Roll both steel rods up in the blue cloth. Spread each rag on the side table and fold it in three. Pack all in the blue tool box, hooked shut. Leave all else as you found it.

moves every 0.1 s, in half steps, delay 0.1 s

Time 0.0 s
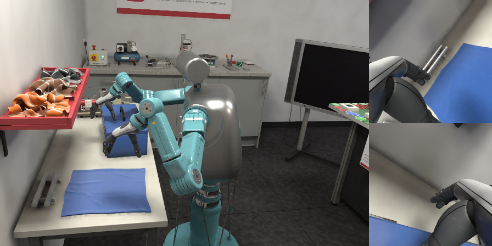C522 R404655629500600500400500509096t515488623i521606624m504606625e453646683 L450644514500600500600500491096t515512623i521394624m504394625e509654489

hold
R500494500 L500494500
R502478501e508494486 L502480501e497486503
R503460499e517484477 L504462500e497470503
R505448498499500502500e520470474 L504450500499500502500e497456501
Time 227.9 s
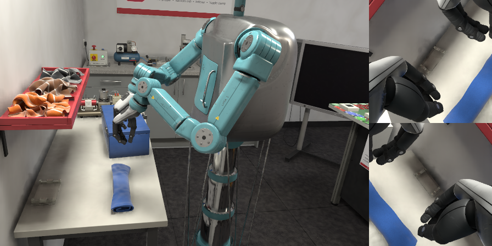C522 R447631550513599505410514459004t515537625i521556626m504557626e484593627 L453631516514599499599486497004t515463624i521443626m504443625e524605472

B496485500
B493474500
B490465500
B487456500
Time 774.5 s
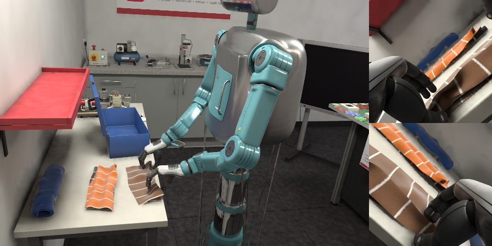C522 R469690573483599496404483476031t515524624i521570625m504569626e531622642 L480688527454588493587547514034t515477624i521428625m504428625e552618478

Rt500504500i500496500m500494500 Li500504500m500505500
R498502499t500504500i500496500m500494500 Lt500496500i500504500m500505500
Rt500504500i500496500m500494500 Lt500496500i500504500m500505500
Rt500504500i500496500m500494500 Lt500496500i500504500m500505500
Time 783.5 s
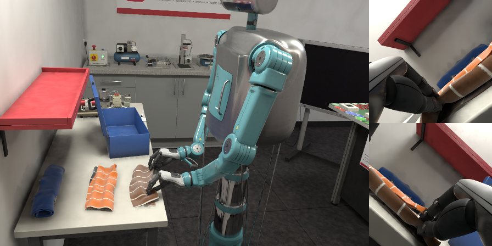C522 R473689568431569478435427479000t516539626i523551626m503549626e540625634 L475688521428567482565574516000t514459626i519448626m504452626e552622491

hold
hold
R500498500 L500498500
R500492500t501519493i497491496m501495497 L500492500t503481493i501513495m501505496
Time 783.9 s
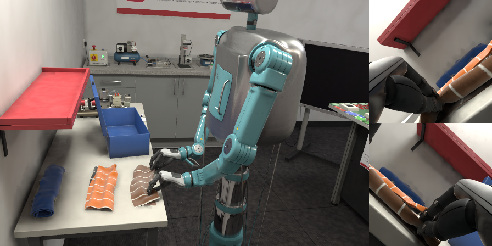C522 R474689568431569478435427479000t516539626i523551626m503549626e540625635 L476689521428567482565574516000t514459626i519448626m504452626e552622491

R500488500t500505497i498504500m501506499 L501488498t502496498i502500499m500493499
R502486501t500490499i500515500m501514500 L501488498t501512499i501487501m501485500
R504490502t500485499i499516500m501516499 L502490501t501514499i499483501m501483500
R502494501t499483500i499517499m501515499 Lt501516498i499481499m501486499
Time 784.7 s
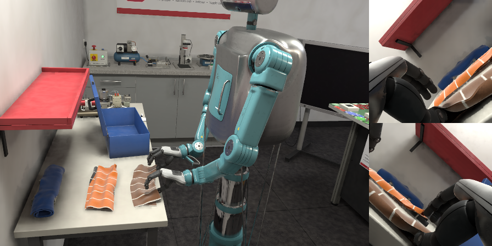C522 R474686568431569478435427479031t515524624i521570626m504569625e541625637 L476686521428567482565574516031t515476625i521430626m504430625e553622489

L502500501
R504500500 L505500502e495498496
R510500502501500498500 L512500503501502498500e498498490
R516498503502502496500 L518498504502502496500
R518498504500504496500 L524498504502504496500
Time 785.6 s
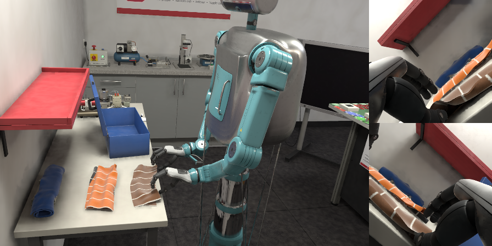C522 R479686569433571480432430479030t515524624i521569625m504569625e544625639 L483686523431571485569571515031t515476625i521431626m504430625e556621484

R505498502 L515498500502502496500
R502498501501502498500 L510498502
L504500500501500498500
hold
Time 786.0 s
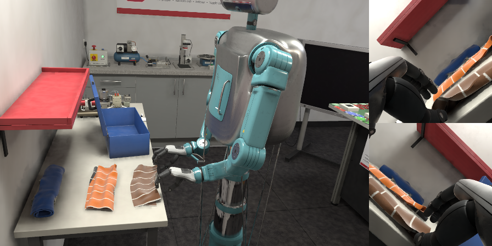C522 R480686570434573481430431480030t515524624i521569625m504569625e546625640 L487685523433573486571569515031t515476625i521431626m504430625e558621481

hold
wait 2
R500502500t500497500i500503500m500503500 L500502500t500502500i500497500m500498501
R500504500499500497500t500491500i500509500m500509500 L498504499501502498500t500508500i500492500m500492501
R500508500501502494500t500486500i500514500m500514500 L498508499500502496500t500513500i500487500m500487501
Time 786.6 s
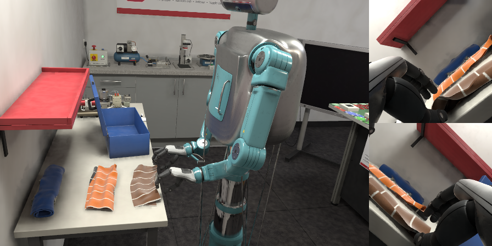C522 R480686570434573481430432480033t515523624i521571625m504571625e546625640 L487685523433573486572568515032t515477625i521430626m504429625e558621481

R499510502t500483500i500517500m500517500 L496510498501502494500t500517500i500484500m500484500
R500512500502502495500t500482500i500518500m500518500 L495512498t500518500i500482500m500483500
R500514500502502495500t500482500i500517500m500518500 L493514497500502496500t500518499i500482499m500482499
R498516499500504496500 L492514499500504496500t500513499i500487499m500487499
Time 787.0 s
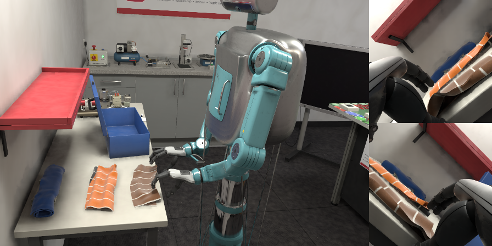C522 R480688570437576483427435480073t515503625i521592626m504591626e546625639 L486688523436575488574566514071t515496625i521410626m504410626e557621481

R498516499500504496500 L492516499502504496500
R496514498 L492516499502502496500m500497500
R496514498502502496500 L492516499500502496500
R496514498 L490514498500502496500
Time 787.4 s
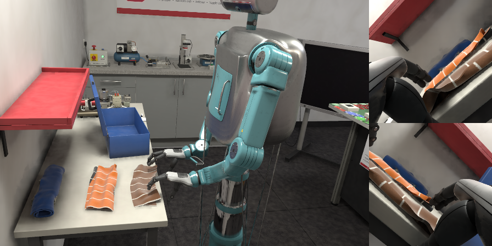C522 R480692570439578484425437482091t515494625i521600626m504600625e546625637 L485691522438577489576563513091t515506624i521400625m504400625e556621482

R498512499501502498500 L491512500
R499508497501502498500 L494510499501502498500
R498504499 L497506501
hold
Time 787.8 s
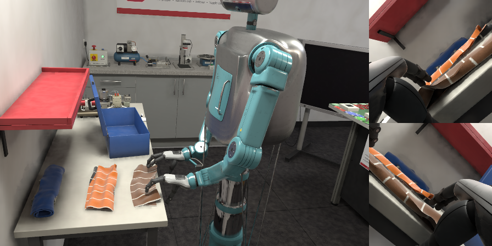C522 R479694569440579486423438483091t515494625i521600626m504600625e545626634 L483694522439579490578562512092t515506624i521400625m504399625e555621483

R500502500
L500502500
R500500500
L500500500
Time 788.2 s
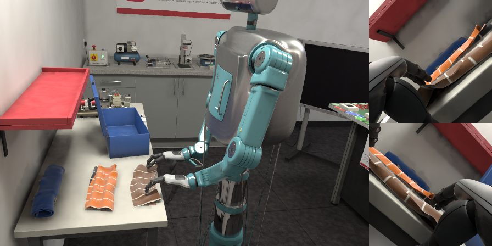C522 R479694569440579486423438483091t515494625i521600626m504600625e545626634 L483694522439579490578562512092t515506624i521400625m504399625e555621483

L500500500
R500504500 L500504500
R500510500 L500510500
R500512500 L500512500
R500512500 L500512500
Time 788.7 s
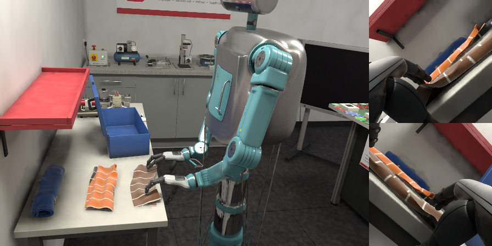C522 R479695570440579486423438483091t515494625i521600626m504600625e545626633 L483695522439579490578562512092t515506624i521400625m504399625e555621484

R501512498 L500512500
R501512498 L500510500
R500510500 L500510500
R500506500 L500508500
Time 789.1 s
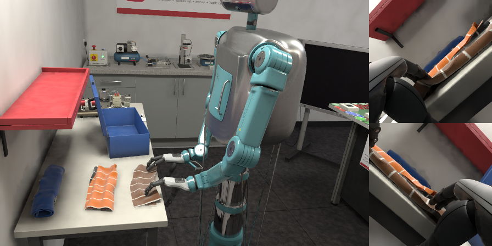C522 R479698569440579486423438483091t515494625i521600626m504600625e544626631 L483697522439579490578562512092t515506624i521400625m504399625e554622486

R500504500
hold
hold
R500500500 L500500500
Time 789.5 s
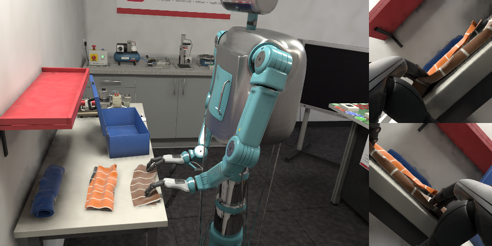C522 R479699569440579486423438483091t515494625i521600626m504600625e544626630 L483698522439579490578562512092t515506624i521400625m504399625e554622487

R500502500 L500502500
R500504500 L500504500
R500504500 L500504500
R500504500 L502504501
R504506502 L506504501
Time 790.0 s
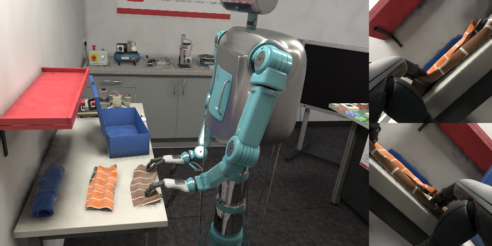C522 R479699570440579486423438483091t515494625i521600626m504600625e544626630 L483699522439579490578562512092t515506624i521400625m504399625e554622488

R508506501 L513504501
R514504504 L521504503
R518504504 L526504505
R518506504 L528504506
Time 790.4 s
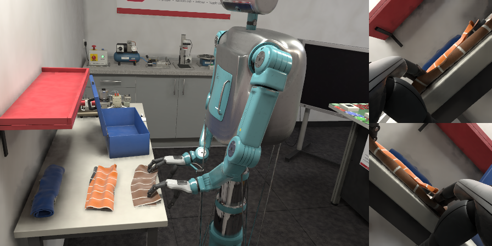C522 R481700570440579486423438483092t515494625i521600626m504601625e544626629 L485700523439579490578562512092t515506624i521400625m504399625e556623488

R518506504m500499500 L528504506
R520506504 L528504506i500500501
R520504504m500497500 L528504506i500501501
R520504504 L528504506m500502500
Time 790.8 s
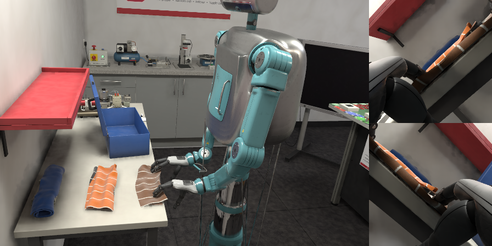C522 R485701571439578486424438483094t515494625i521602625m504603625e546626630 L492701524439578490578562512094t515506624i521398625m504398625e559623488

R520504504 L528502506
R515504505m500496501 L524502504i500503500m500503500
R512504503i500497501m500495501 L516504503m500503500
Li500504501
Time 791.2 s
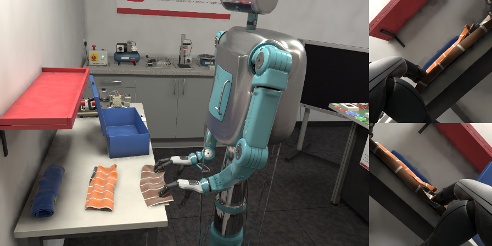C522 R488701571439578486424438483094t515494625i521602625m504603625e548626631 L497701525439578490577562512093t515506624i521398625m504398625e562624488

Rm500494501 L502504501m500504500
Ri501496501 Lm500504501
Rm500493501 Li500504501
Li500505501m500504501
Ri500496500
Rm499493500
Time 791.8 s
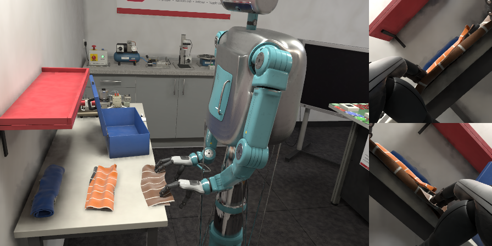C522 R489701571439578486424437483093t515494625i521601625m504602625e548626631 L498701525438578490577563512092t515506624i521399625m504399625e562624488

R504506502 L502504501m500505501
R508506501 L504504502i500505501
R510506502 L506504501
hold
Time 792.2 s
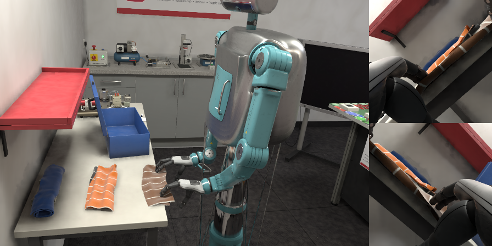C522 R489701571439578486424437483092t515494625i521600625m504601625e549626631 L498700525438578490577563512092t515506624i521400625m504399625e562624488

hold
Ri501498502m500494501 Li500504501
hold
R499502502t500502500i500493501m500496501 L498502499t500495501i500506501m500505500
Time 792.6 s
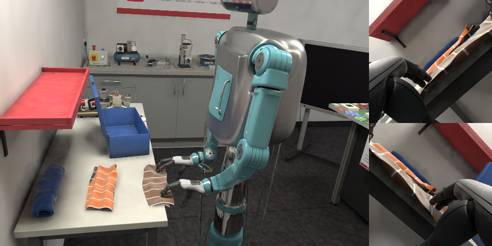C522 R490701572439578486424437483092t515494625i521601626m504601625e549626631 L499700525438578490577563512091t515506624i521400625m504400626e563624488

R487496499501500498500t500508500i500489500m500499501 L488496497500500500500t500490500i500510500m500509500
R477488497499500502500t500511500i500491499m501500500 L479488497501500503500t500487500i500512500m500511500
R476486496t500510500i500490500m500501500 L477486497500500504500t500489500i500511500m500512500
R480486496499500502500t500510500i500490500 L478486495t500489500i500512500m500512500
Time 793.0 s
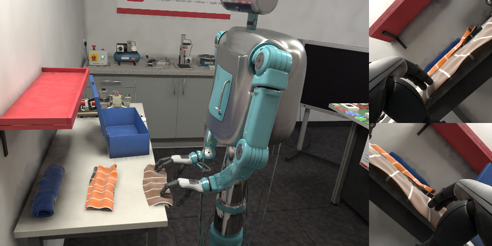C522 R488699571438577485425436483078t515502625i521591626m504599626e548626632 L496699525437577491576564512071t515495624i521410625m504409625e562624488

R484486497500500504500t500510500i500489500m500501500 L482486496498500504500t500488500i500512500m500512500
R486486498t500510500i500490500 L486488498t500489500i500511500m500512500
R488490497t500509500i500489500 L489490500501500503500t500490500i500512500m500512500
R493494497499500502500t500508500i500489500 L492494499t500492500i500505500m500506500
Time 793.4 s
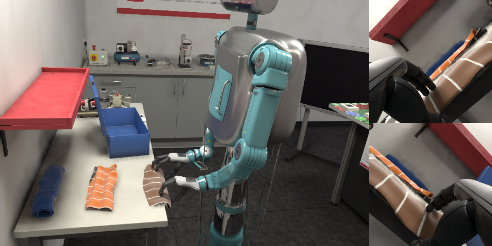C522 R484696570437576485426435483061t515514625i521579626m504600626e547626633 L493696525435576490575565511044t515483625i521424626m504424626e560623486

Rt500508500i500494500 Lt500498500i500505500m500505500
Rt500498500m500499500 Lt500497500
Rt500505499i500494499m500495500 Lt500497499i500504499m500503499
Rt501511497i500489497m500492499 L500500500t501489498i500508499m500504499
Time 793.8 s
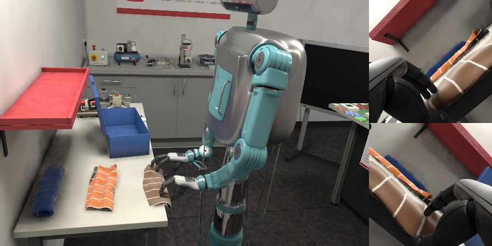C522 R483695570436575485427434483051t515519625i521571626m504600626e547626633 L492695524435575490574566512033t515478625i521430626m504430626e560623486

Rt501515497i500489497m500492500 Lt501486496i500511497m500506498
R497498501i500492498m500494500 L498498499t501489497i500508498
R494496499i500494499m500495500 L496494498499500502500t500494499i500507499m500504500
R492494499m500496500 L494494499t500498500m500502500
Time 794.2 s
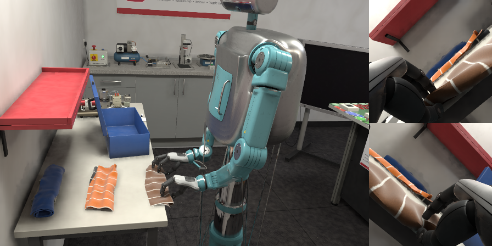C522 R483695570436575485427434483028t516532622i521561623m504591625e547626633 L492695524435575490574566512014t516465621i521437624m504435624e560623486

R492492499499500502500t500502500i500496500m500497500 L492492499
R492492499t500502500i500497500m500497500 L492492499t500497500i500504499m500503500
R492494499t500502500i500497500 L494494499499498502500
R494494499t500502500m500497500 L496496498t500497500i500503499
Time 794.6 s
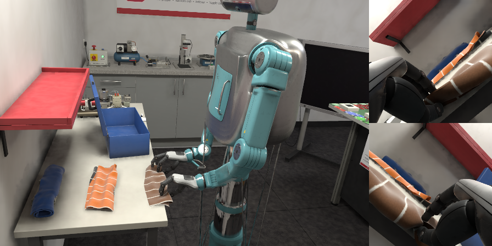C522 R481693570435575485427434483022t516534622i521556623m505587625e546626633 L490693524434575490574567512010t516465622i521441624m504438624e560623485

R496496498t500503500i500497500 L498496499t500497500i500503500m500502500
R498498499m500498500 L498498499m500502500
Rt500503500i500497500m500498500 Lt500497499i500503500m500502500
Rm500497500 Lt500496499i499504499m500503500
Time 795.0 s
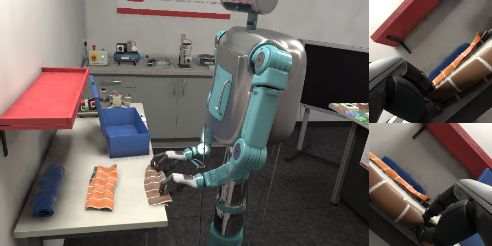C522 R481693570435575485427434483019t516536622i521554623m505585625e546626634 L490693524434574489573567512007t516463623i521443624m504440624e559623485

Rt500503499i499497499
Rt500504499i499496499m500497499 Lt500496499
Lt500495499i500504499
Lm500502500
Rt500505499i500496499 Li500505499
Lt501495499
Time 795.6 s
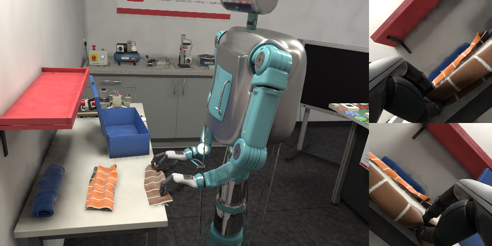C522 R481693570435575485427434483016t516536623i520553624m505581624e546626634 L490693524434574489573567512004t515462623i521443624m504443624e559623485

Lt501495499i500505499m500502499
Rt501506498i500495498m500499500
Lt501494498i500506498m500502499
L498500499
Ri500495499
L498502499
Rm500499500 L498502499
hold
